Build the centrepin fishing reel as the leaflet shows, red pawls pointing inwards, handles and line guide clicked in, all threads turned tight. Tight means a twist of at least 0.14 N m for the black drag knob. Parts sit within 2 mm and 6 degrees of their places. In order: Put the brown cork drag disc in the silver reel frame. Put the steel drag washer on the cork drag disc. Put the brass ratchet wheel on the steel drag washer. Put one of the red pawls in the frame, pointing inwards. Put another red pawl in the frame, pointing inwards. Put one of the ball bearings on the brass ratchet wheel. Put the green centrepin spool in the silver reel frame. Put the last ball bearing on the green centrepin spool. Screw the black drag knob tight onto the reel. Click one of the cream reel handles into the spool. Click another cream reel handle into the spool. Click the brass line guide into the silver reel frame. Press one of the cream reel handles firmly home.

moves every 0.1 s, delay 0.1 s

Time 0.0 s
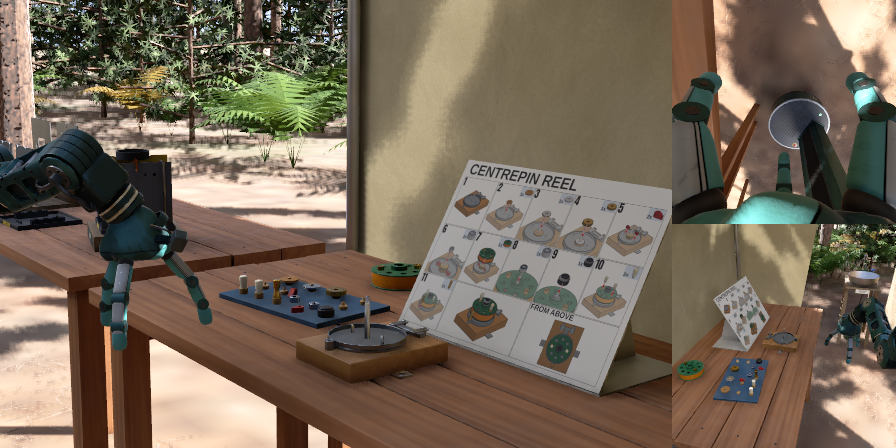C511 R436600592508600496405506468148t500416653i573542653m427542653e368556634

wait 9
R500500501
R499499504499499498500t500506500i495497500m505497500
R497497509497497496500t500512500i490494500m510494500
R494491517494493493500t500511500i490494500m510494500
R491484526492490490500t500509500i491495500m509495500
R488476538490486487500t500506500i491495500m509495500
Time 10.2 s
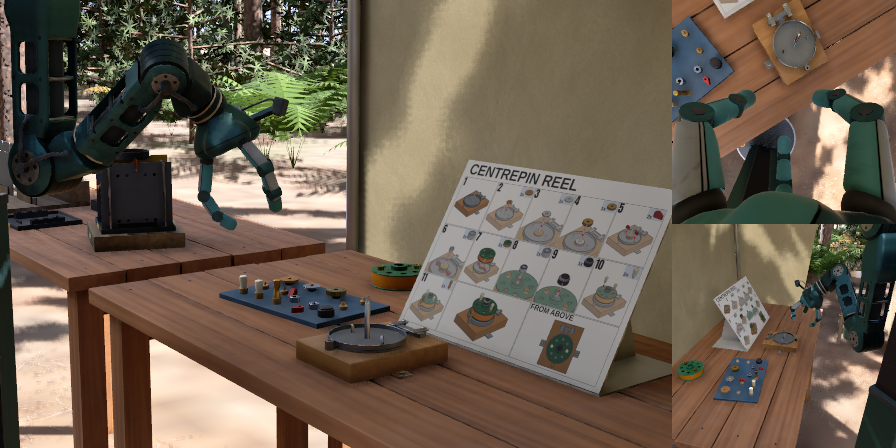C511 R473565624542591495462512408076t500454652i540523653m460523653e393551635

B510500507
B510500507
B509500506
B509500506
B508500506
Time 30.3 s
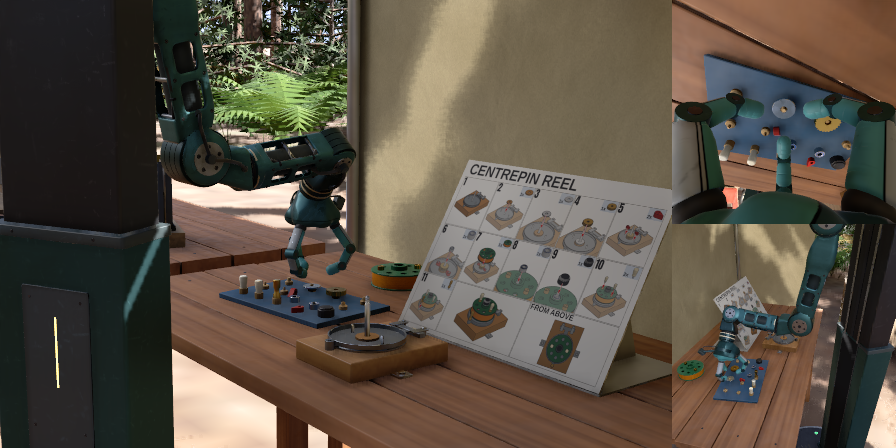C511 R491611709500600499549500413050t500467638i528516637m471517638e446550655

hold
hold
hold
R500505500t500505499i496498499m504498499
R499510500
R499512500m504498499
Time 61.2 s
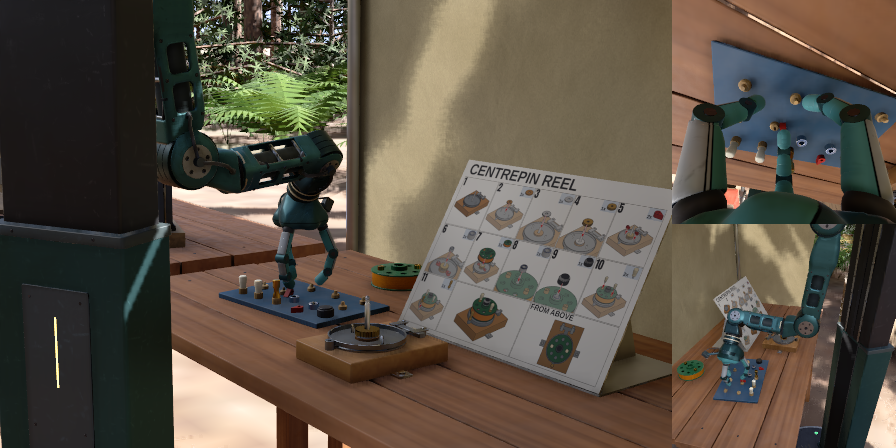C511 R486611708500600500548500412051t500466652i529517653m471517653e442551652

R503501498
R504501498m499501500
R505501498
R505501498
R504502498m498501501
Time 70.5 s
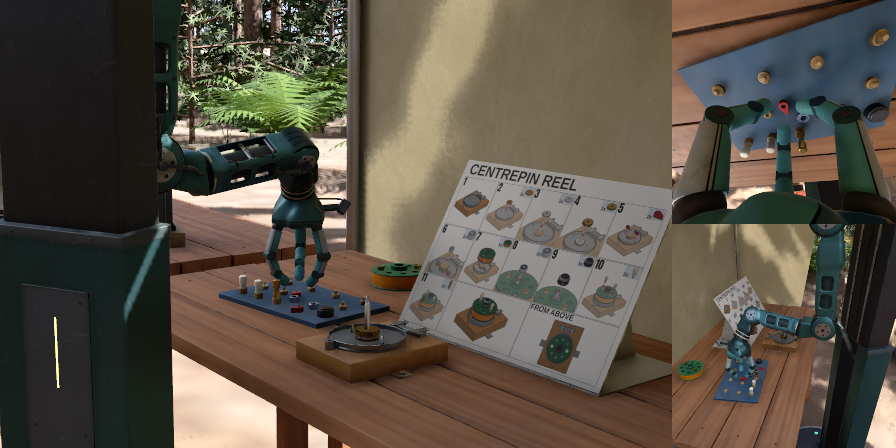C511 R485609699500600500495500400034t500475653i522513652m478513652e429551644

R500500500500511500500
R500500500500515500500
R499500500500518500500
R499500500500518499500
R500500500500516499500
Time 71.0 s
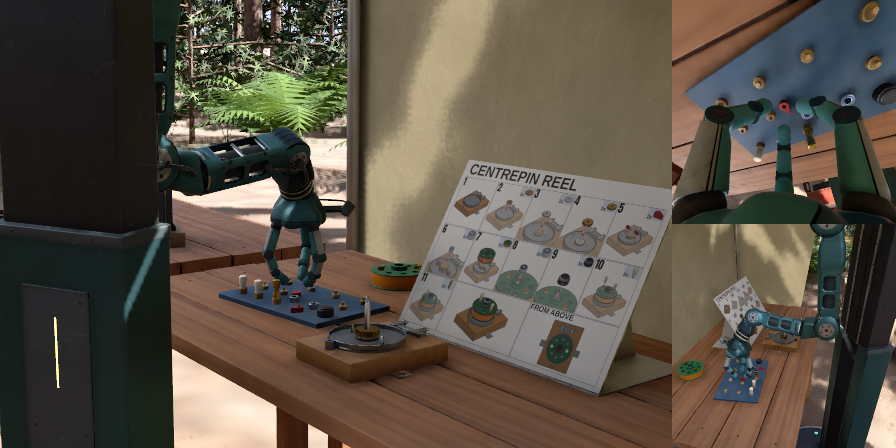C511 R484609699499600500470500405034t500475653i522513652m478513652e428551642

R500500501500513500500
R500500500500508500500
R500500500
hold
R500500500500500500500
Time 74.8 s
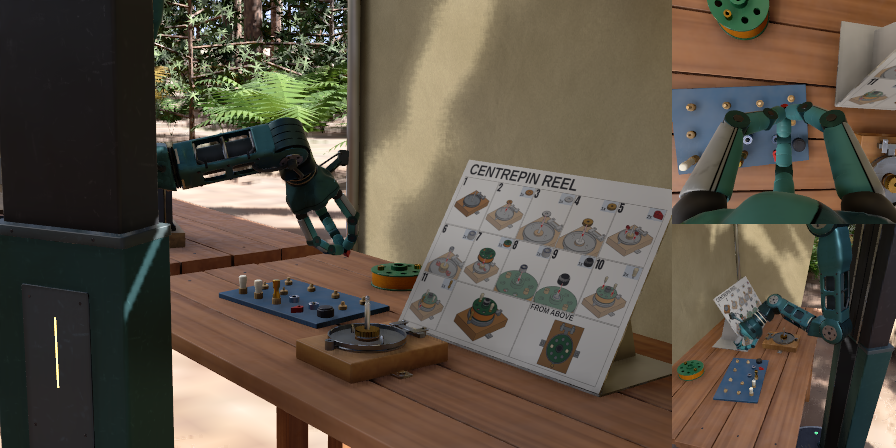C511 R505592685548584525528512405000t500494650i509505651m492504651e417550644

R522501481483479480500
R521500481480479483500
R520500480477480486500
R519500480476480488500
R519500480475480490500
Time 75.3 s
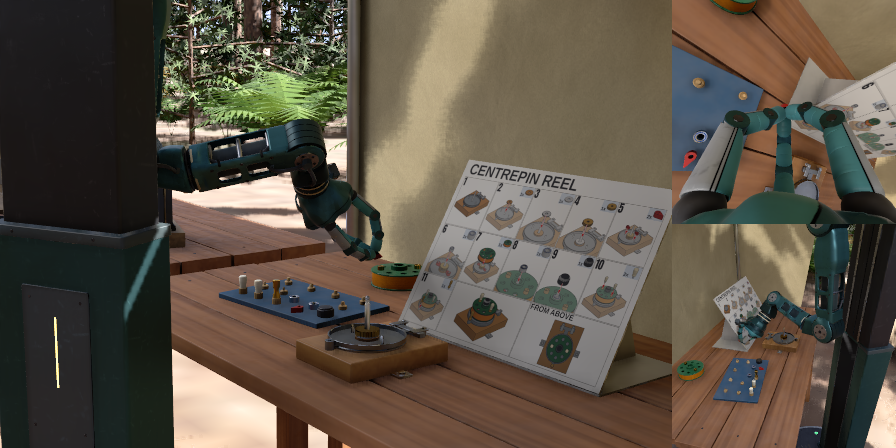C511 R516592675565573522560469426000t500494650i509505651m492504651e424551647

R517500480474480492500
R515500479473481493500
R514500479473481494500
R513499479473480495500
R512500479473480496500
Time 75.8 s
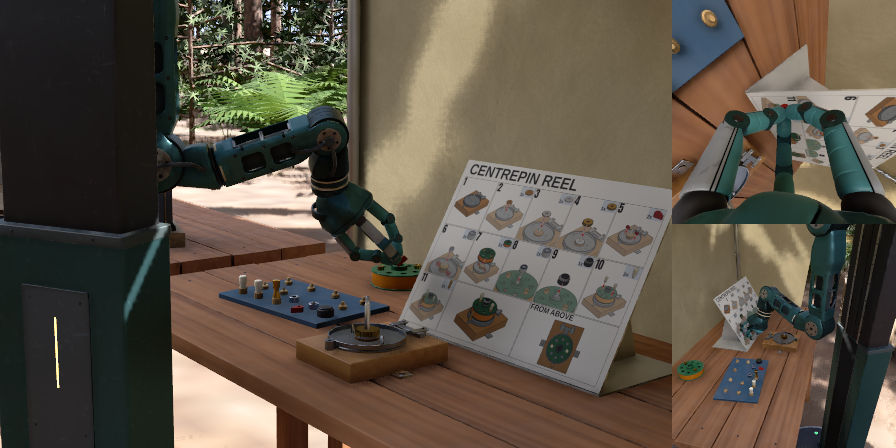C511 R525592663569571513572435475000t500494650i509505651m492504651e433552647

R510500478473480496500
R508500478473480497500
R507499478472480498500
R506500478472480498500
R504500477472480499500
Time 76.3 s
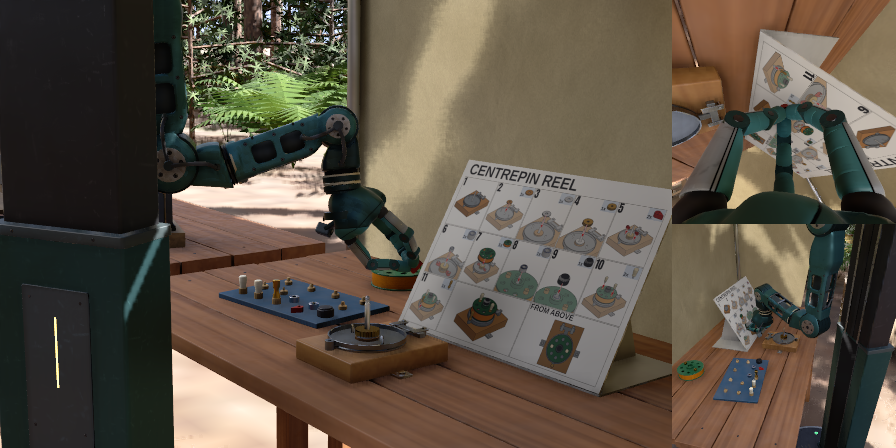C511 R530592651570571504566434536000t500494650i509505651m492504651e437552647

R502500477473480500500
R501500478473480500500
R500500477473480501500
R499500477474480504500
R498499477475480506500
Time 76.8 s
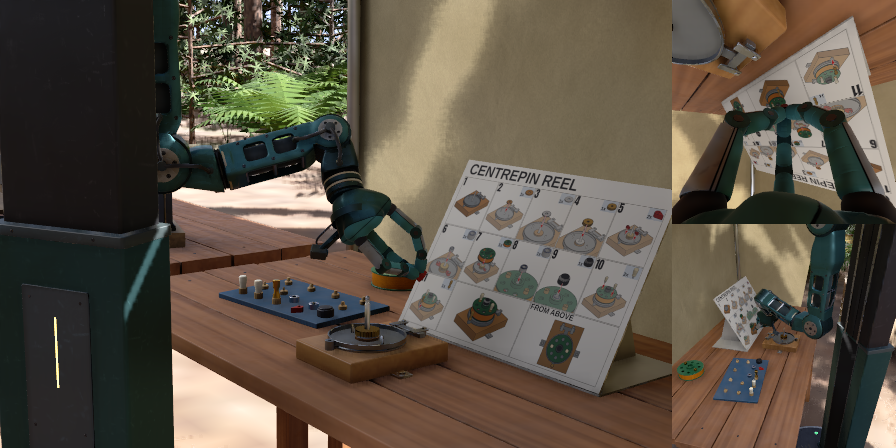C511 R531592639570571495542465583000t500494650i509505651m492504651e434552647

R496499477476479509500
R495500477478479512500
R495500478480478514500
R494499478483478517500
R492499478486478519500
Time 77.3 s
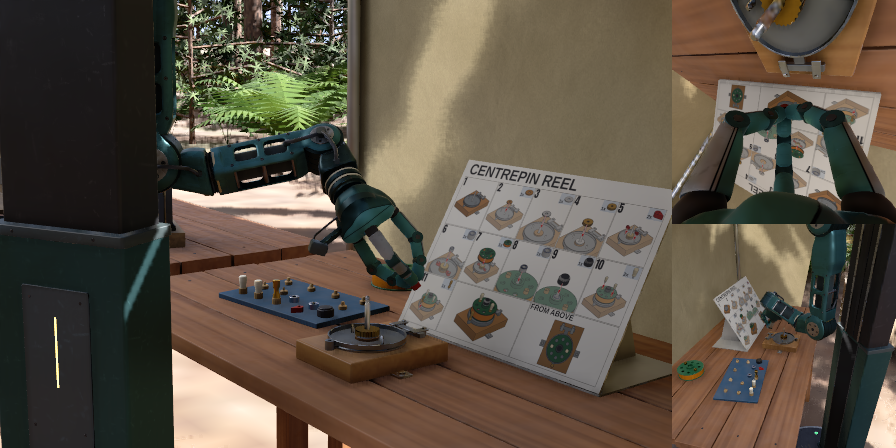C511 R529592627558580489507508599000t500494650i509505651m492504651e431552647

R492499479488477520500
R492499479491476521500
R491499479494476522500
R491501480498477522500
R491505482500478520500
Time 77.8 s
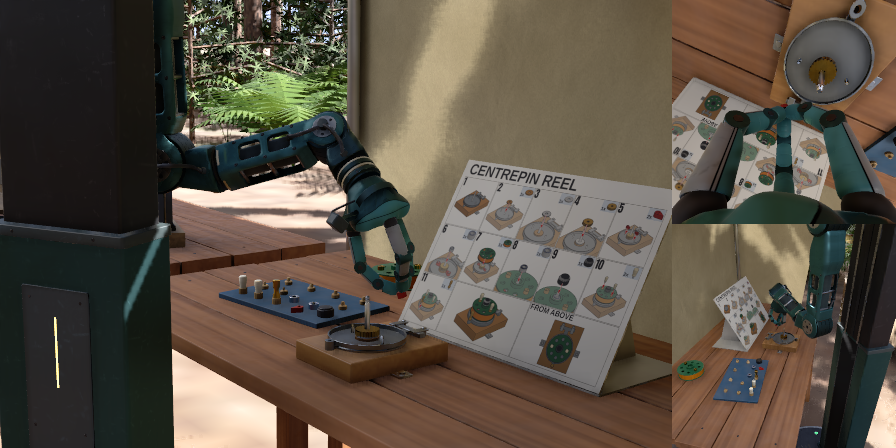C511 R524592615529595492459520589000t500494650i509505651m492504651e436552647

R492509485501481517500
R493512488501485514500
R495512492501490509500
R496512495501494505500
R498510498501497502500
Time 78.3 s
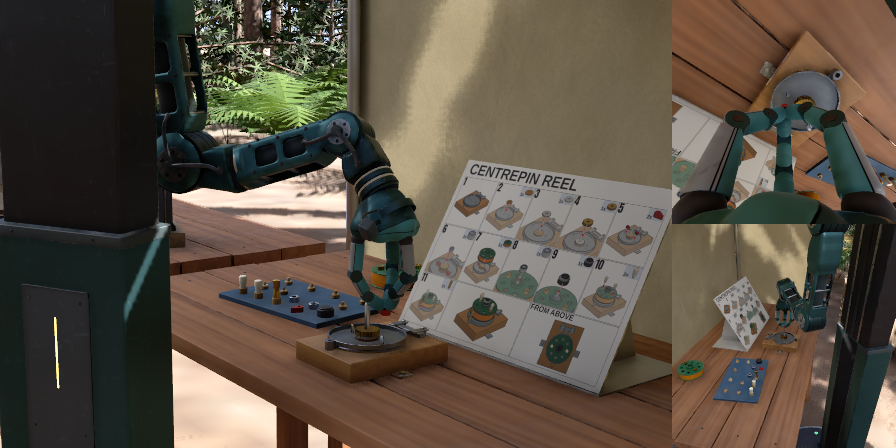C511 R519597608502600499431502572000t500494650i509505651m492504651e444551643

R499507499
R500503500500500500500
hold
hold
hold
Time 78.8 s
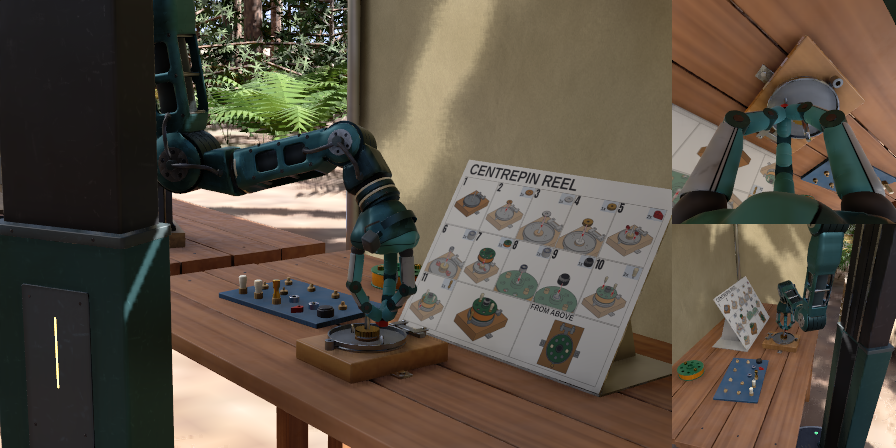C511 R519600608500600500429500570000t500494650i509505651m492504651e445551643

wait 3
R501505499
R502511497
R502512498
R501510499
R500509500
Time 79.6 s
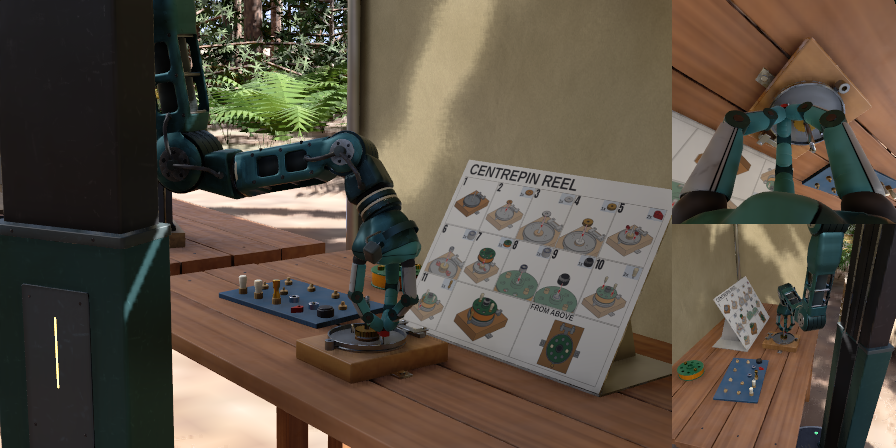C511 R519604607500600500429500570000t500494650i509505651m492504651e445551643

R499510500
R499511501
R498512501
hold
hold
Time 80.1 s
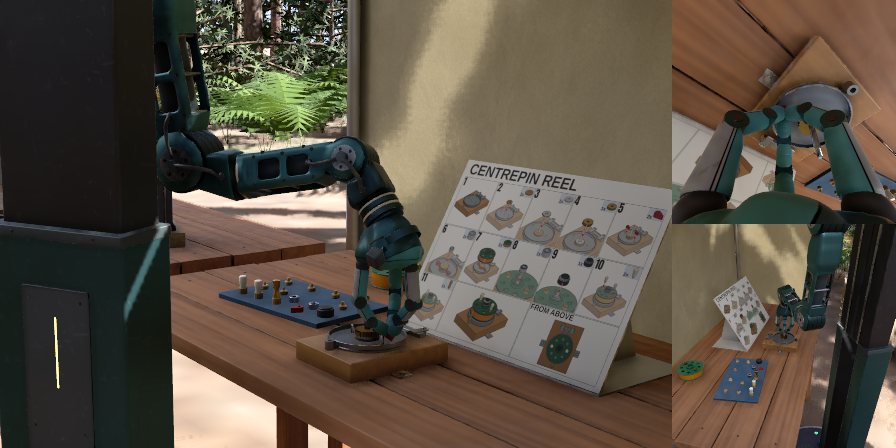C511 R521606607502600500429501570000t500494650i507504648m491505651e446551643

hold
hold
R496502500i490494494
R498501500
R500499500
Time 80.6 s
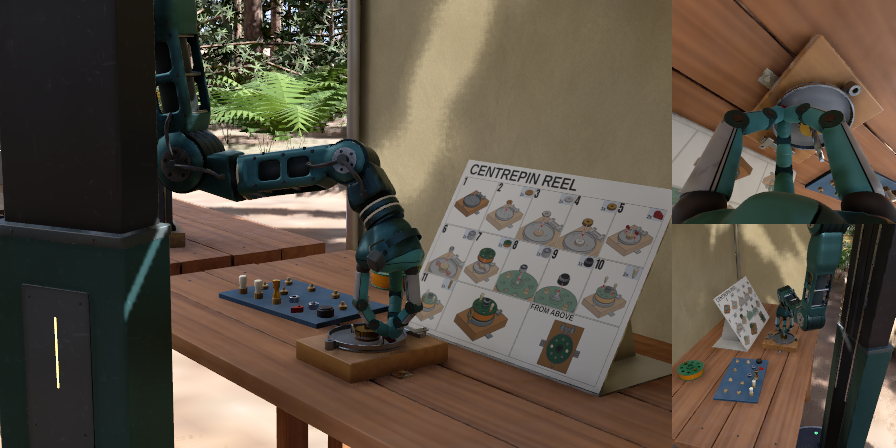C511 R521606607501600500429501570000t500493650i506503648m491505652e445551643

R501497500m516491490
R501495500
R502492499t500507497i492495496m511494493
R502490499t500508496i490494495m512493492
R501490500t500500502i507504504m496502502
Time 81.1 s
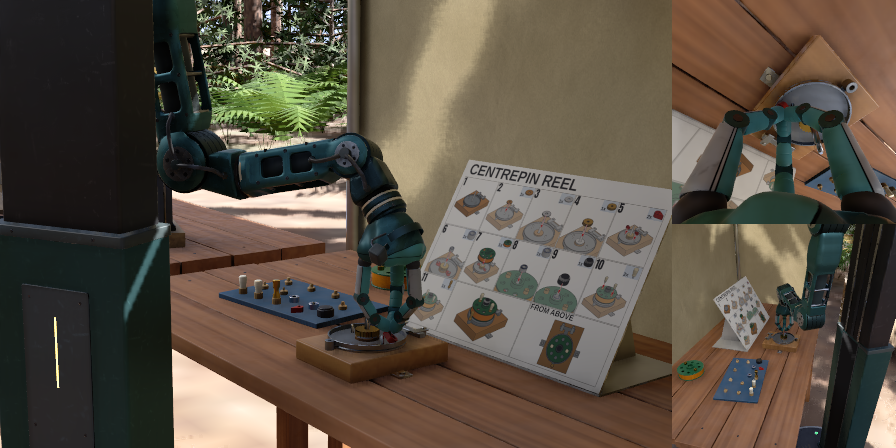C511 R521604607501600500429500570000t500493650i506504649m493504650e447551642

R500493500
Rt500502502
Rt500500499i499500500m502499499
R500500500t500504497i492495496m508495496
R500500499499500500500t500499498i496498497m504498497
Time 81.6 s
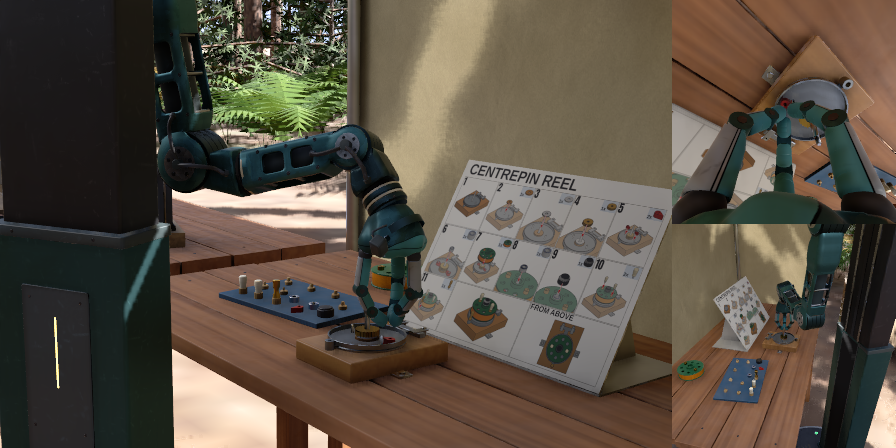C511 R521601607501600500429500570004t500494652i511506652m491505652e447551642

R499499498497500501500t500484502i510506501m490506501
R498499495495501502500t500472502i522513503m477513502
R498499493493501502500t500471501i523513502m476514502
R498500491490501502500
R497500490489502503500
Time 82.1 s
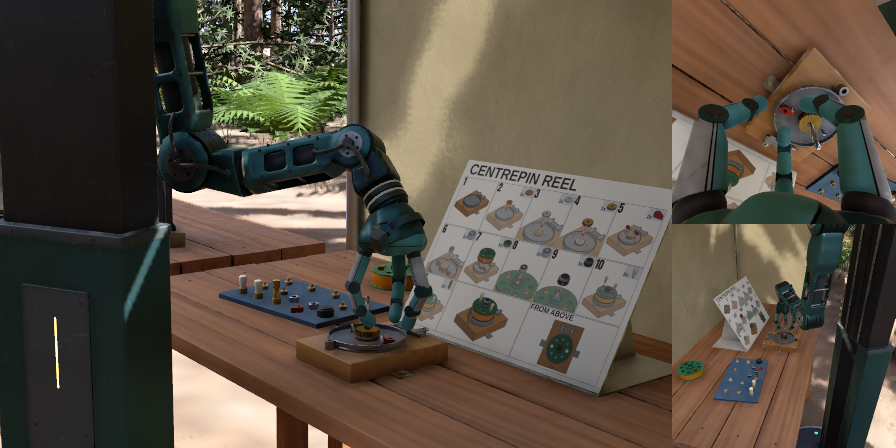C511 R521601604498600492430505571049t500466653i528516653m472516653e447551642

R497501491490502503500t500498500
R498501492492501502500
R498501495495501502500
R499500497497501501500
R500500499
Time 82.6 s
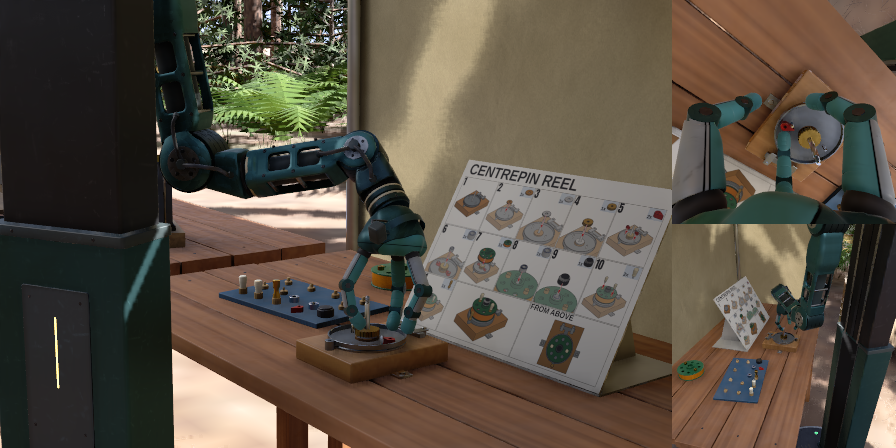C511 R519601600493597478431512572060t500462652i533519652m467519653e447550643

hold
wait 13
R500501499
R500503499
R500506500
R500507500
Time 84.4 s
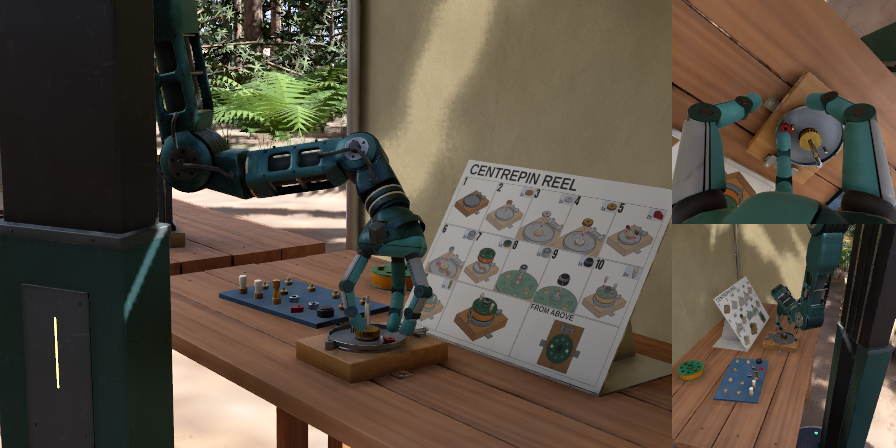C511 R519602599493597477431512572060t500462652i533519652m467519653e448550643

R500506500
R500504500
R500502502500501500500
R500501505500503500500
R500501507500505500500m498501500
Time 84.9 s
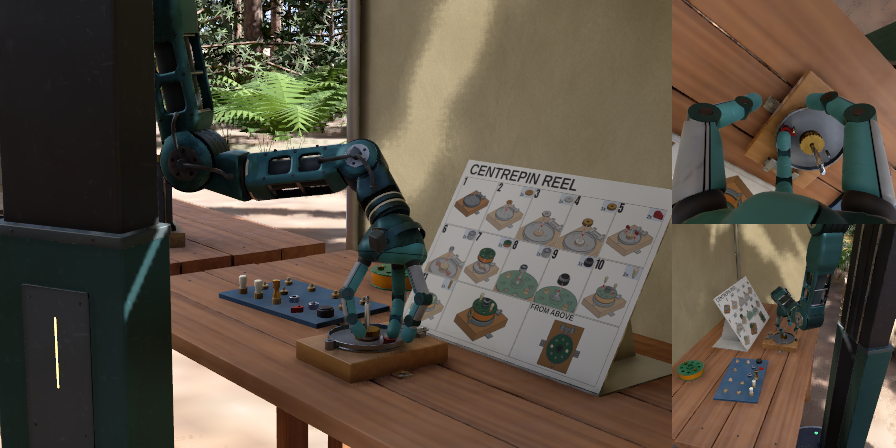C511 R519604600493597477432512572059t500462652i533519652m468518652e448550643

R500501508500505501500
R500501508499506501500m497502501
R499501509499506500500
R499501509500507500500m496502501
R498501510500507500500
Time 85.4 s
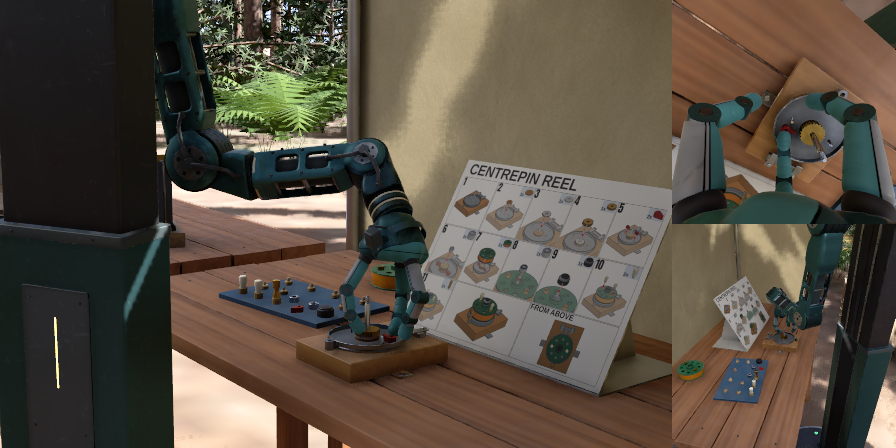C511 R519604604491597477439513578058t500462652i533519652m469518652e449550644

R498501510500508500500m496503501
R497501510500508500500
R497501509500508501500m495503502
R496501510500508501500
R494501509500508501500
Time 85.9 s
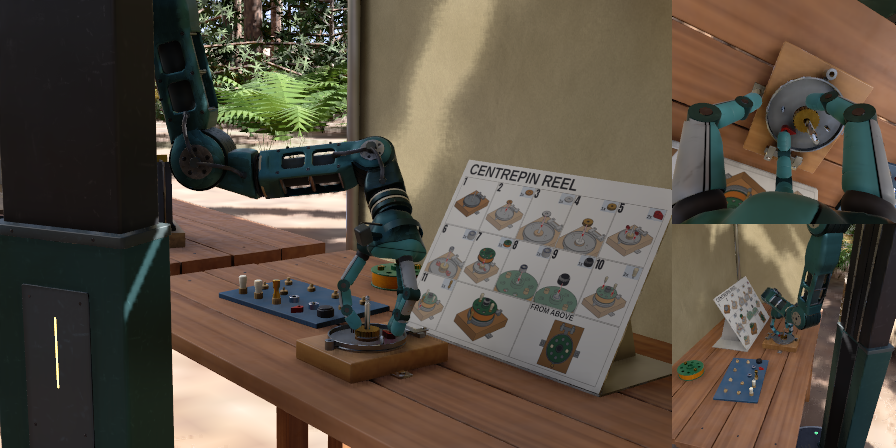C511 R518604609488597479451512586059t500462652i533519652m468519652e451550645

R494502509500508500500
R494502508500508500500
R493502508500507501500
R493502507500507501500
R493502506500507501500
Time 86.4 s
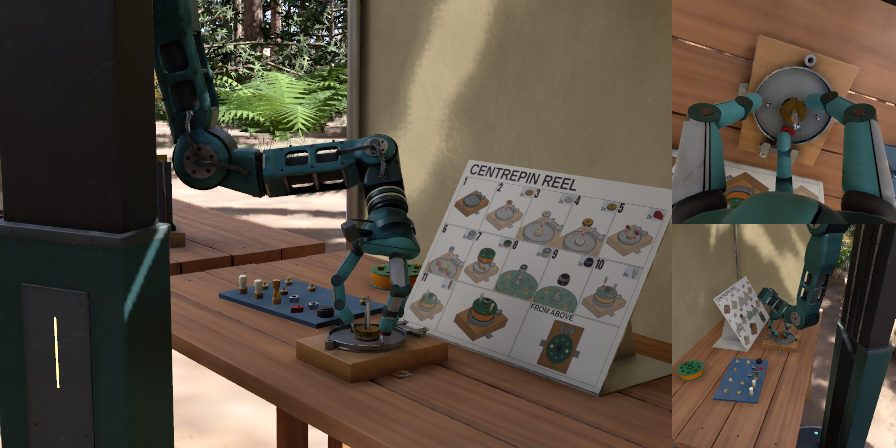C511 R515604614486597481464513592060t500462652i533519652m467519652e451550646

R493502505500506501500
R493502504500505501500
R494502503500505501500
R494502503500504501500
R496502502500502501500
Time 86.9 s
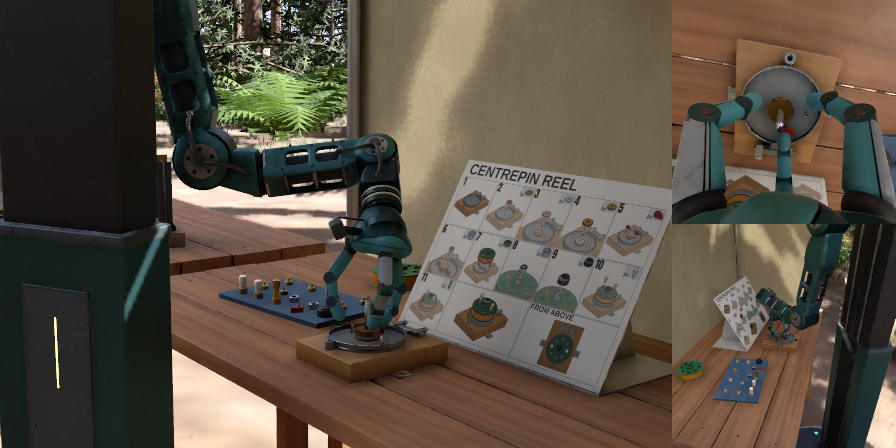C511 R512604616484597483474512596060t500462652i533519652m467519653e451550646

R498502501500501501500
R499500500
R499498500
R500494500
R500491500
